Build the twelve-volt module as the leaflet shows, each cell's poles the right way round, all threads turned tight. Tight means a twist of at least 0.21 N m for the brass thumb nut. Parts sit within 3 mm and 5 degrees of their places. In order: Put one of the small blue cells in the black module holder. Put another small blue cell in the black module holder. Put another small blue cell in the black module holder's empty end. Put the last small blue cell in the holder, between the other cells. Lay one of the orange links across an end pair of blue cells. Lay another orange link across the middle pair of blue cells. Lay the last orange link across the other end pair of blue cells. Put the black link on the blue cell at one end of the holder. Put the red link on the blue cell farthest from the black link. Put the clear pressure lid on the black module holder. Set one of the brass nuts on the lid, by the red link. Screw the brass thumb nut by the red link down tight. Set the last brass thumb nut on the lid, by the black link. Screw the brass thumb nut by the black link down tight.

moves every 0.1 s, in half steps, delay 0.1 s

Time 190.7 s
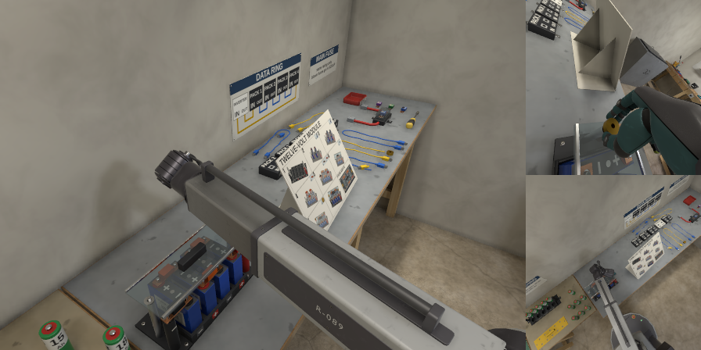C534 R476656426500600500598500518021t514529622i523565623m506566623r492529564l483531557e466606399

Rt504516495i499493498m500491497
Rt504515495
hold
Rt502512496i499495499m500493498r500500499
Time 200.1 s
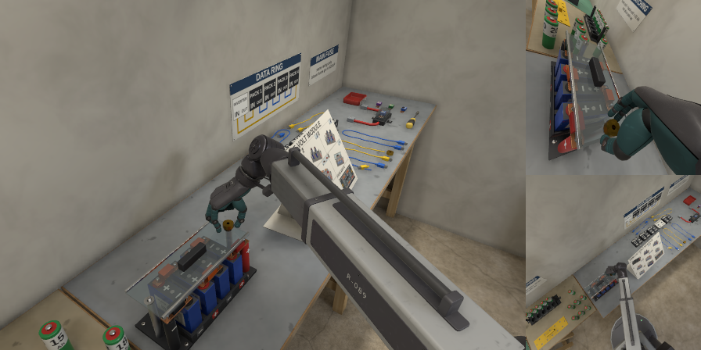C534 R476656425500600501408501462034t515523622i523572623m506572623r492531578l482532570e510606416

R500498503497438500500
R500500503497472500500
hold
hold
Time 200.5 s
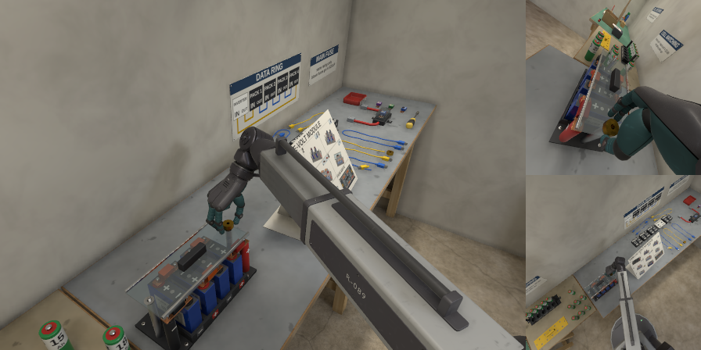C534 R476656425499600500422500437034t515523622i523572623m506572623r492531578l482532570e506606423

hold
Rt500503500i500499500m500497500
Rt500504500i500497500m500495500
Rt500504500
Rt500504500i501497500m500495500
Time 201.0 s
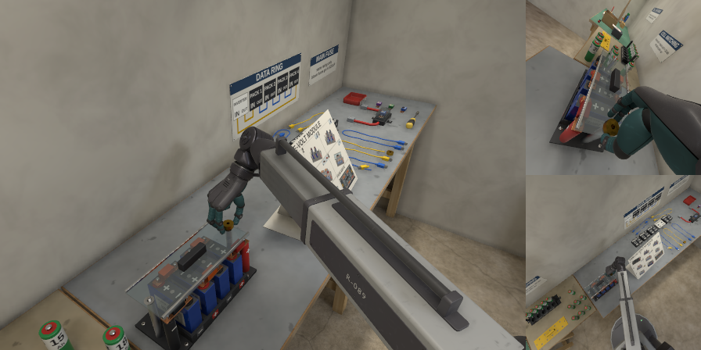C534 R476656425500600500422500438028t515526622i523570623m506568623r492531578l482532570e506606423

Rt500499500i501497500m500496500
Ri500497500
Ri500497500m500500499
Rt500501500m500499500
Rt501517495i499495499m500492497r500500498l501500499
Rt503531488i498487497m499484494r500499496l501499497
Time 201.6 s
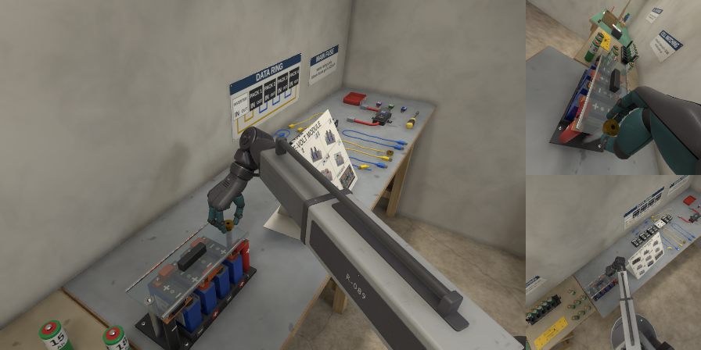C534 R476656425500600500422500438025t515525622i524566623m506566623r492531578l482532570e506606423

Rt505538481i497483494m499480490l502499496
Rt504533484i498487496m499481491r500499496l502499496
R497500500500516500500t503531486m499481492r500499496l502500496
R497500500501544499500t502524491i499492498m499485494r500499496l501499496
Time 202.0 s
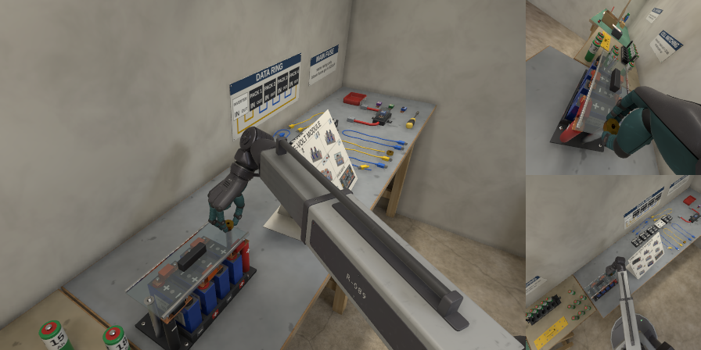C534 R476656425500600500421500439019t516529621i523563622m507565622r492530574l483531565e507606422

R496500498501570499500t500519493i500494499m499488496r500499496l501499496
R496500498500588500500t500516495i500496499m499490497r500499496l501499496
R496500501500600500500t500513496i500498499m499491497r500499496
R496500501501604499500t500512496m499491497r500499496
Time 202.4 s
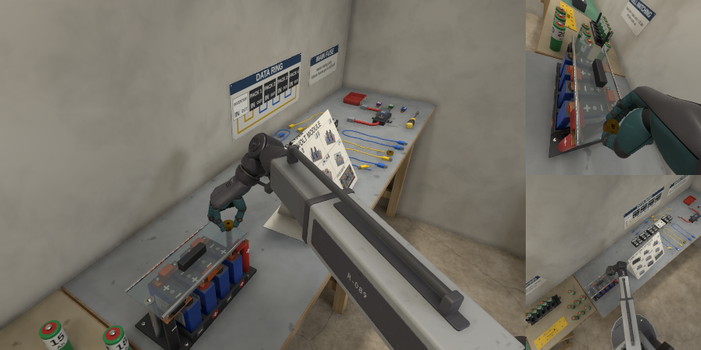C534 R476656425500600499400500491020t515528622i524563622m506565623r492529570l484530560e514606406

R496500501503604500500i499499500m500492497r500499496l500501499
R496500501503604500500t501514496i499497500m500490496r500500496l500501499
R497500503503604500500t501518494i499495499m500488495
R497500503503602500500t502518494m499487495r500500497l500501499
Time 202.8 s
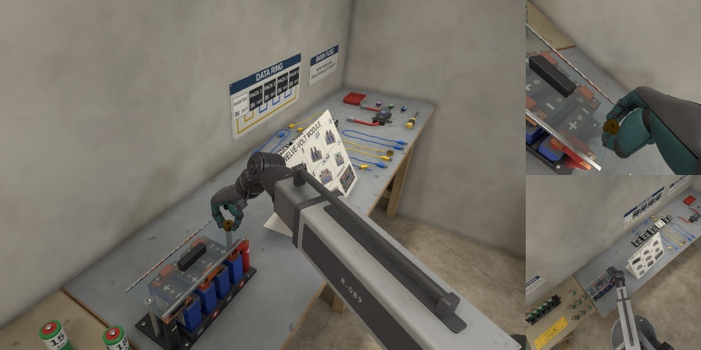C534 R475656425500600499424501565021t515528622i523564622m507566623r492528566l484530558e510606387

R497500503501604499500t502517494
R497500503501604499500t502516495i500496499m499488496r500500497
R498500504503606497500
R500500503503606497500
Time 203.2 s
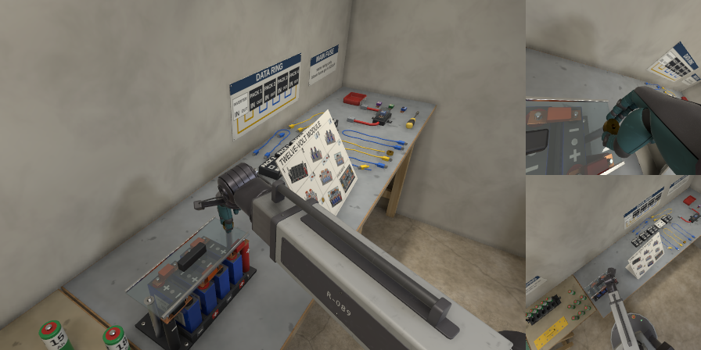C534 R475656425499600499492501600020t515529622i523563622m506566623r492528564l483531556e495606379

R500500503501606499500
R500498503500604497500t500515495m500488495
R500498503500604497500t500514495
R500500503499604499500i499497499
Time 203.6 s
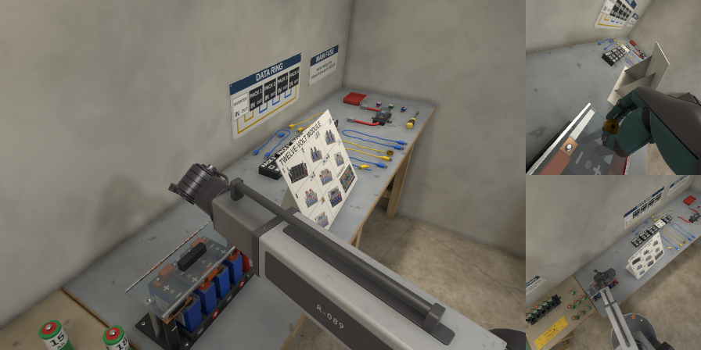C534 R475656426499600500566501575020t516529622i524563622m506566623r492528564l483531556e476606387

R501498501499598499500
R500498500499582499500
R499498501499556499500
R499498501497526497500t501517495i499495499m499487495
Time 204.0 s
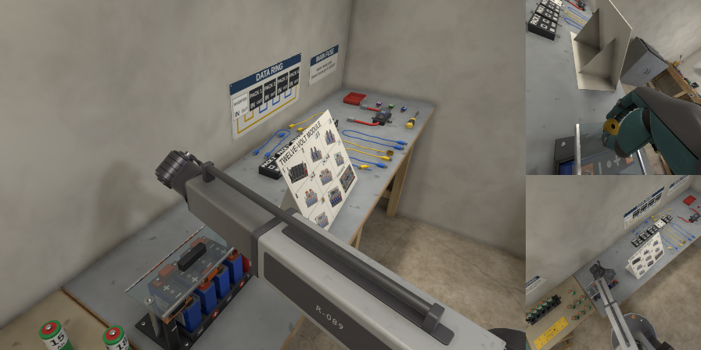C534 R476656426499600501598501519021t515529622i523564622m507566623r492528564l483531556e466606400

Rt501517494m499486494
Ri499494499
hold
R500498500500498500500t501508498i500497500m500493498r500500499
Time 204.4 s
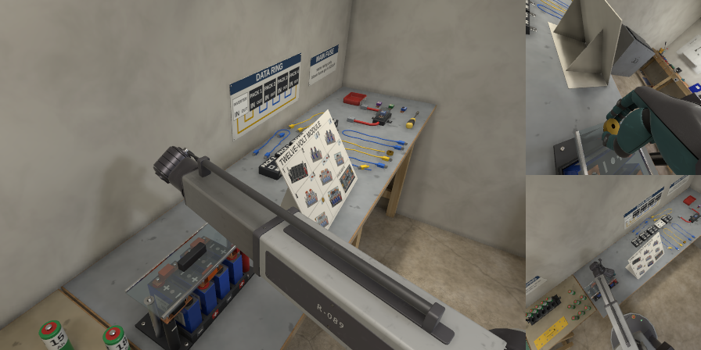C534 R476656426500600500599500512020t515529622i523563622m506566623r492528564l483531556e466606401

Rt500501500i500501500m500501500r500500501
R499498499500492500500t500499500r499500500
R497500500500484500500i500501500m500501500r500500499
R499500501500468500500t499499500i500501500r500500499
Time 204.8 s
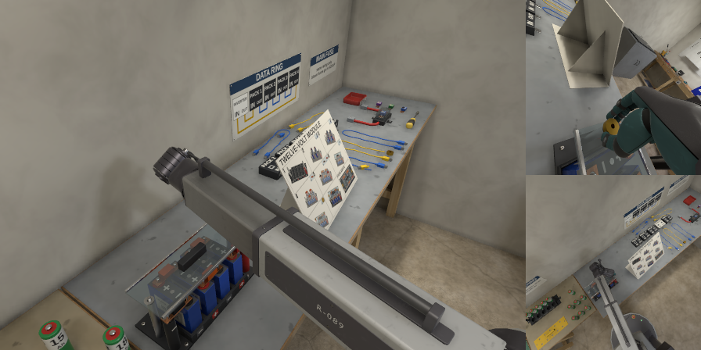C534 R475656426500600500598500519024t516528622i524565623m506568624r492528565l483531557e466606399

R499500501500446500500i500501500m500501500
R497500500499422501500t499496500i500504500m500504500
R497500500499402501500t500495499m500505499
R499500499500390500500i500502500m500504499
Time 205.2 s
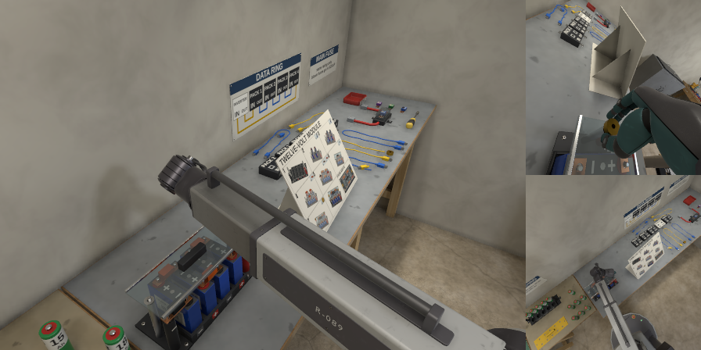C534 R475656426500600499565501576032t515524622i524569623m506572623r492528565l483531557e475606388

R499500499501386501500t500498500i500501500r500500503l500499504
R499500499501386501500i500501500l499500505
R499500499501386501500i500502500m500499500r499502508l499501510
R500500497500386503500t500501500i500502500r499501506l499501506
